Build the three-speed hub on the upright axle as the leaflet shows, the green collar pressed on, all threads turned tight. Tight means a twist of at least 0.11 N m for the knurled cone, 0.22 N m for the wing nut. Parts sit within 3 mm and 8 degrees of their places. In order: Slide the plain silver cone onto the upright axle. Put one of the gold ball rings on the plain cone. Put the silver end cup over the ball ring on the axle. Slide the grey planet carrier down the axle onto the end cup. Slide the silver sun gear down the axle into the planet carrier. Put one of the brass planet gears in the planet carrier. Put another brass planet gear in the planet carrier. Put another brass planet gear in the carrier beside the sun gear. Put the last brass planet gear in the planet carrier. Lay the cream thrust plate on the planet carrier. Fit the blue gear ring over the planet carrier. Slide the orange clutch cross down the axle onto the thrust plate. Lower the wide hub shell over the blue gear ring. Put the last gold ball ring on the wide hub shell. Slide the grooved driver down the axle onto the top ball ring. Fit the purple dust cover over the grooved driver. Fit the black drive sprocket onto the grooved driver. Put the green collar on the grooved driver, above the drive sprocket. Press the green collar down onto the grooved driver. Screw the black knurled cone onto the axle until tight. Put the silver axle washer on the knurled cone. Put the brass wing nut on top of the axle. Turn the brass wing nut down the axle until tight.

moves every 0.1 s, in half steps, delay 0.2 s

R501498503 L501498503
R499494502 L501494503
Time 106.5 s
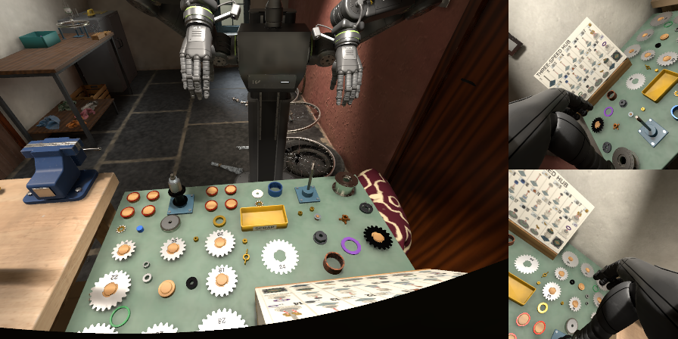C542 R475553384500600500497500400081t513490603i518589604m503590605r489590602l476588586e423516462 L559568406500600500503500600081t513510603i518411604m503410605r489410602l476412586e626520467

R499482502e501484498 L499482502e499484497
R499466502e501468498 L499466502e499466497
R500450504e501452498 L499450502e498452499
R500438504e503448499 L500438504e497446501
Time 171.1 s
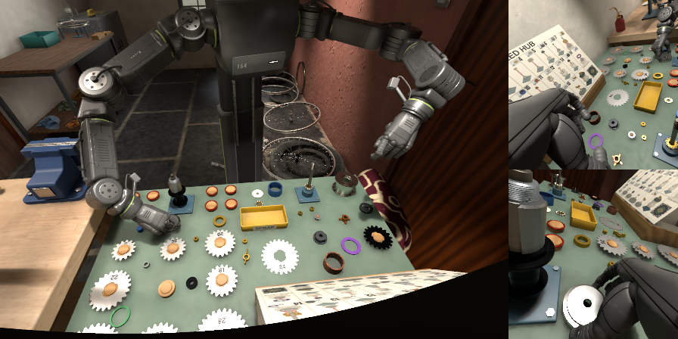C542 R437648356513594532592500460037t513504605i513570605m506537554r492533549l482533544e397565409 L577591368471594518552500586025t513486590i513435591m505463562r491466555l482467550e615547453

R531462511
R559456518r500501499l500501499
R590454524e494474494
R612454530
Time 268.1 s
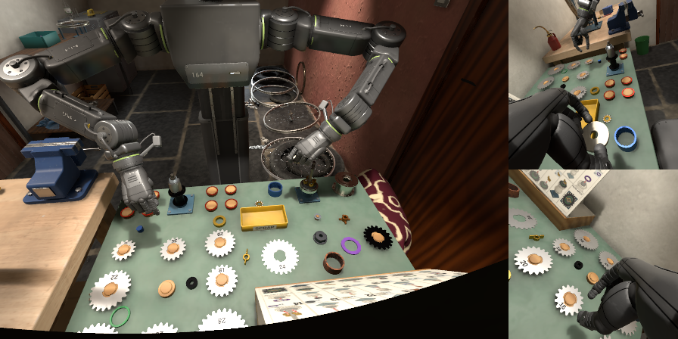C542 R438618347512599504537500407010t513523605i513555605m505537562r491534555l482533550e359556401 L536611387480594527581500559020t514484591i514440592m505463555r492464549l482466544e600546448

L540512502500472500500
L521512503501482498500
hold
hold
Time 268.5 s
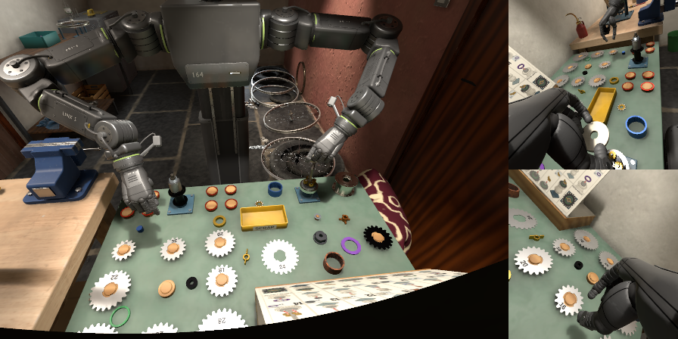C542 R438618347512599504537500407010t513523605i513555605m505537562r491534555l482533550e359556401 L546611387473594522564500577020t514484591i514440592m505463557r492465550l482466545e601543458

hold
hold
L497500501
L496502500
L496506500
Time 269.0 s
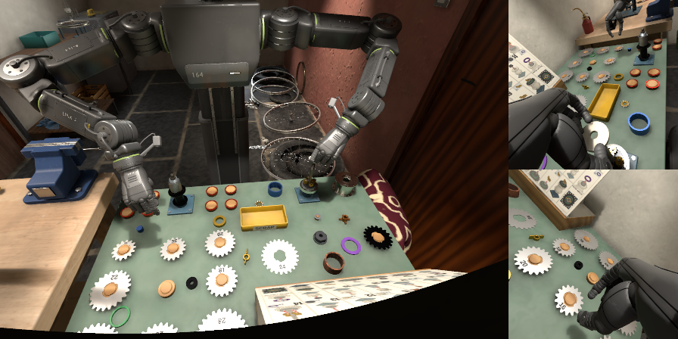C542 R438618347512599504537500407010t513523605i513555605m505537562r491534555l482533550e359556401 L547611387473594522562500578020t514484591i514440592m505463557r492465550l482466545e601543458

L497508501
L497512501
L499514502
L499518502
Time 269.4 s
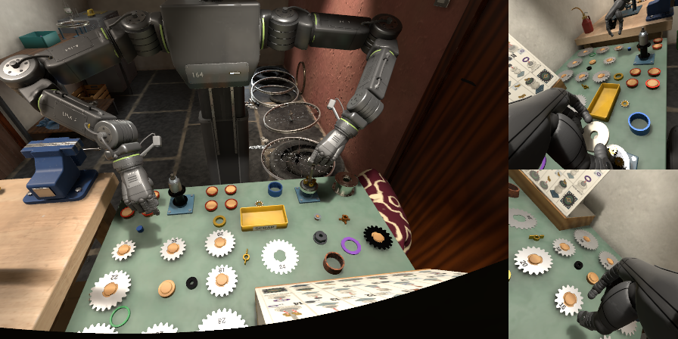C542 R438618347512599504537500407010t513523605i513555605m505537562r491534555l482533550e359556401 L546612386473594522562500578020t514484591i514440592m505463557r492465550l482466545e600543457

L499524502
L497542501
L499558502
L499570502
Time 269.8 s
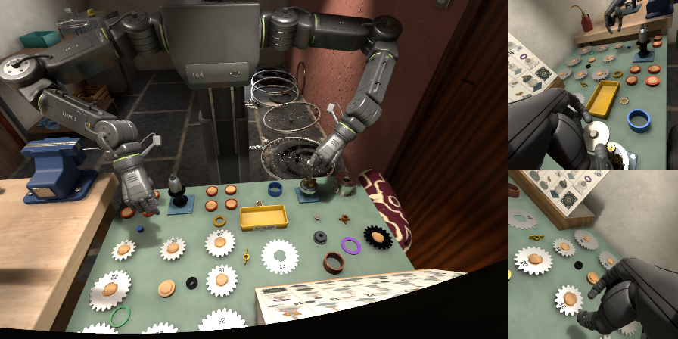C542 R438618347512599504537500407010t513523605i513555605m505537562r491534555l482533550e359556401 L546616386473594522562500578020t515484591i514440592m505463557r492465550l482466545e600544456

L499574502
L499562502
L499544502498500499500e497510477
Ll500501501
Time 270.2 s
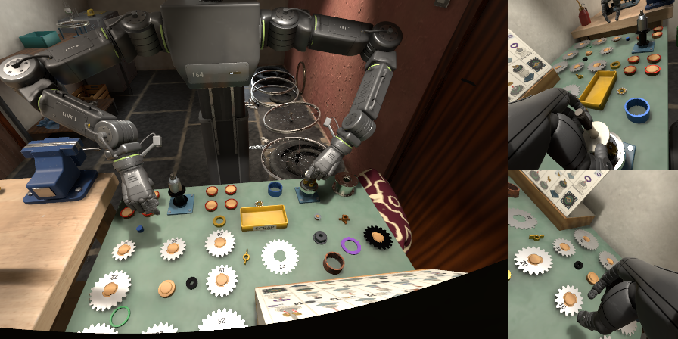C542 R438618347512599504537500407010t513523605i513555605m505537562r491534555l482533550e359556401 L546628386473594522562500578020t514484591i514440592m505463557r492465550l482466545e600548451

L499508502
hold
hold
hold
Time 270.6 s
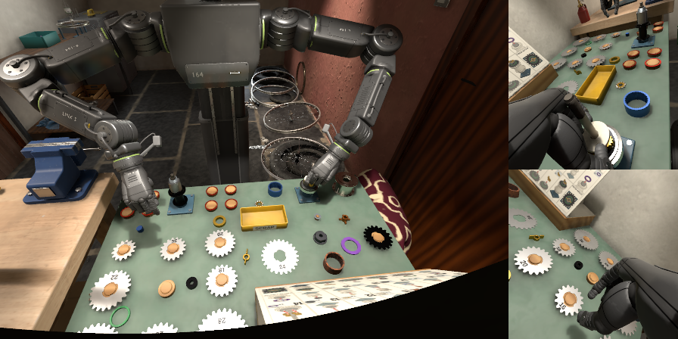C542 R438618347512599504537500407010t513523605i513555605m505537562r491534555l482533550e359556401 L546632386473594521562500578020t515484591i514440592m505463557r492465551l482466546e599549449

Li500503501
Lt500502506i499496508m500500501
Lt499510511i498484513m500500503r500500502
Lt499520512i498476511m500500505l500500501
Lt498521507i500480504l500500502
Lt500515502m500500503r500500502l500500502
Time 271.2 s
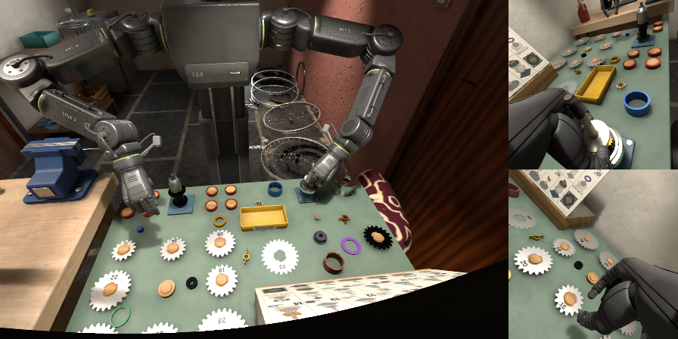C542 R438618347512599504537500407010t513523605i513555605m505537562r491534555l482533550e359556401 L546633386473594521562500578031t514490600i512429603m505463559r492465552l482467546e599549449

Lt499507499i501494499
Lt500504499l500500501
Lr500500501l500500501
hold
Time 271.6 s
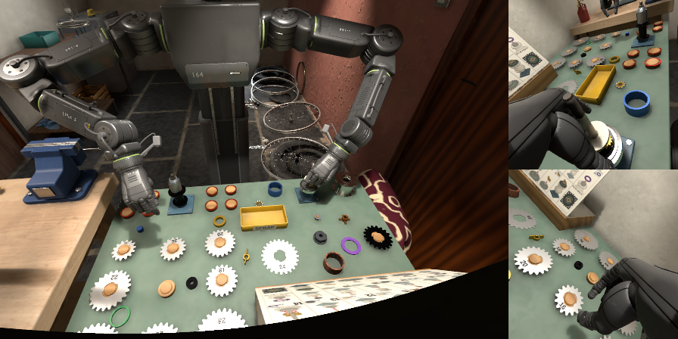C542 R438618347512599504537500407010t513523605i513555605m505537562r491534555l482533550e359556401 L546632386473594521562500578061t513510603i513411604m505463562r492465554l482467549e599549449

L500492500t500490501i500505501r500501502l501501501
L503478499t500488501i500511501
L507456495t500492501i500508501
L513430489t500495500i500506500
L512414486t500497500i500504500
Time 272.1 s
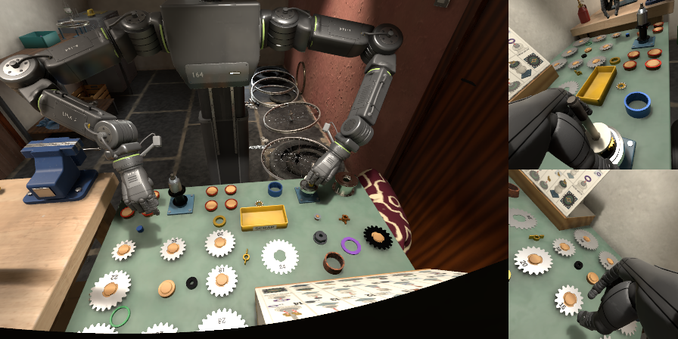C542 R438618347512599504537500407010t513523605i513555605m505537562r491534555l482533550e359556401 L546630386474594521562500578047t513501604i513419605m505463562r492466556l482468550e599549449

L503408490t500492501i500508501m500500498r500500498l500499499
L485418498t500499500i500502500m499500500r499500500l500499500
L462434506
L434454517m500500501r500500501l500500501
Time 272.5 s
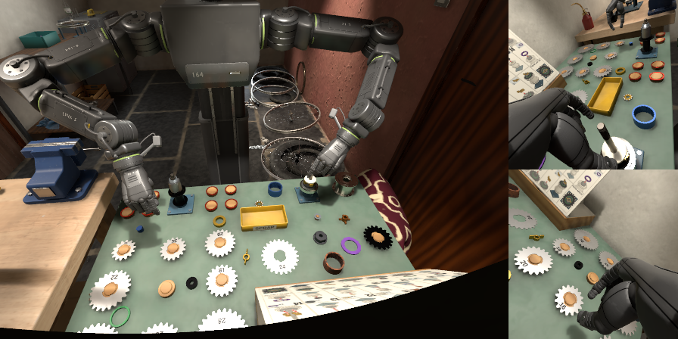C542 R438618347512599504537500407010t513523605i513555605m505537562r491534555l482533550e359556401 L548616384474594521562500578038t513495605i513426606m505463562r492466555l482467549e600545454

L409476530
L392496539
L385512542499496502500
L396524539499490502500
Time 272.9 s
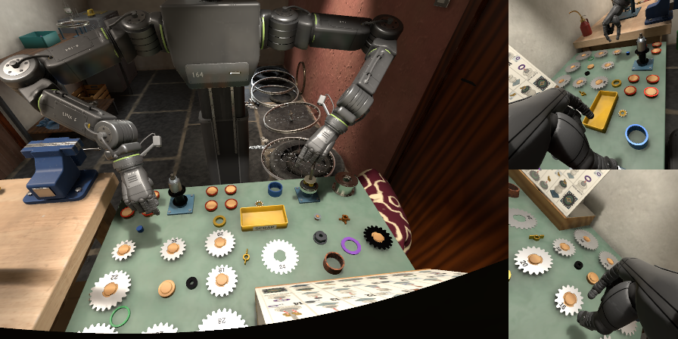C542 R438618347512599504537500407010t513523605i513555605m505537562r491534555l482533550e359556401 L536609387474594521562500578040t513497605i513425605m505463562r492466556l482467550e600543455

L416532530501486503500
L444542516501484503500
L473552503499482502500
L502564492499480502500
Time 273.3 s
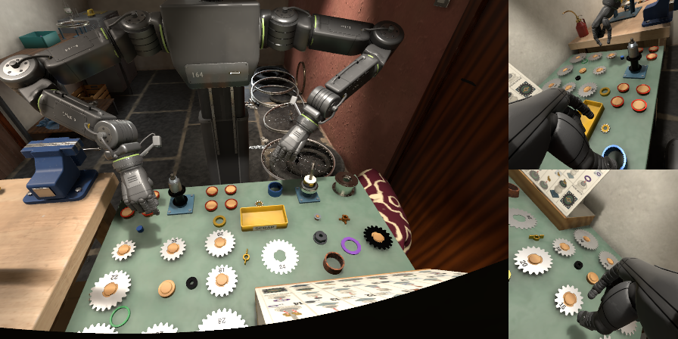C542 R438618347512599504537500407010t513523605i513555605m505537562r491534555l482533550e359556401 L519615393472594520557500582041t513497605i513425605m505463562r492466556l482467550e599548447

L529576482500478500500e493522484
L537578480500478500500
L533572482498480499500
L519552490498486499500
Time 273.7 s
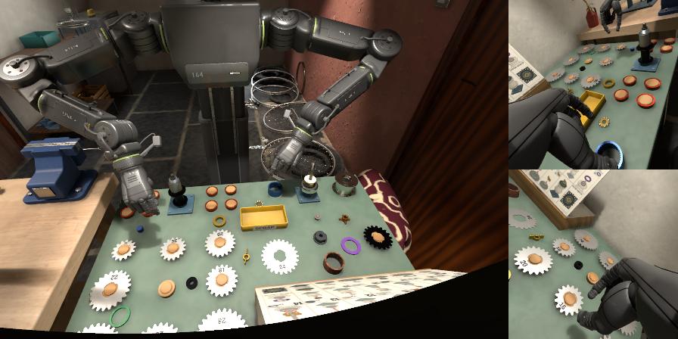C542 R438618347512599504537500407010t513523605i513555605m505537562r491534555l482533550e359556401 L520625391470594517547500588041t513497605i513425605m505463562r492466556l482467550e598552445

L509528496
hold
L502502501
hold
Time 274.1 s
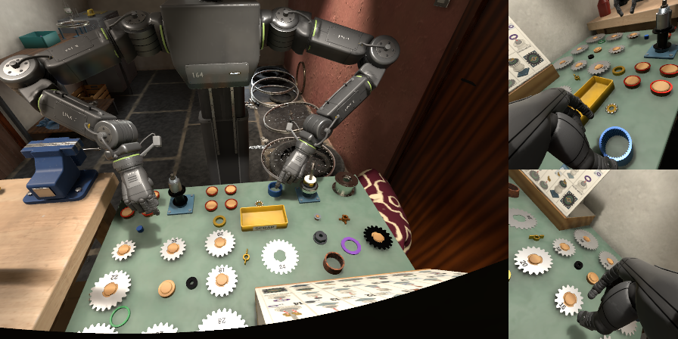C542 R438618347512599504537500407010t513523605i513555605m505537562r491534555l482533550e359556401 L524634389468594514540500591041t513497605i513425605m505463562r492466556l482467550e598555444

hold
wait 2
Le498512508
Le497520517
Le495530525
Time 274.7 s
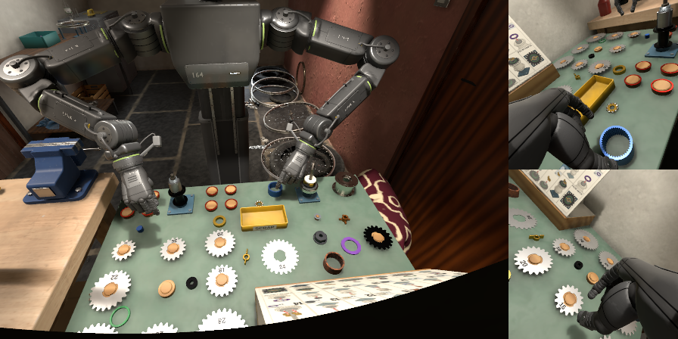C542 R438618347512599504537500407010t513523605i513555605m505537562r491534555l482533550e359556401 L524634389469594514540500591041t513497605i513425605m505463562r492466556l482467550e598555444

Le494532527
L499500502e493534528
Le492536530
Le491538532
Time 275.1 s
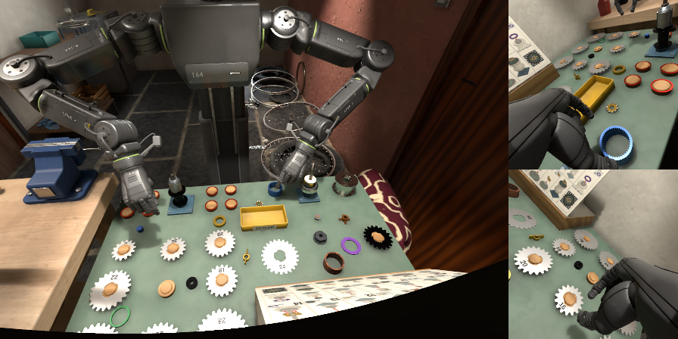C542 R438618347512599504537500407010t513523605i513555605m505537562r491534555l482533550e359556401 L524634389469594514541500591041t513497605i513425605m505463562r492466556l482467550e597561449

Le487542534
Le483546537
Le479552541
Le472558544
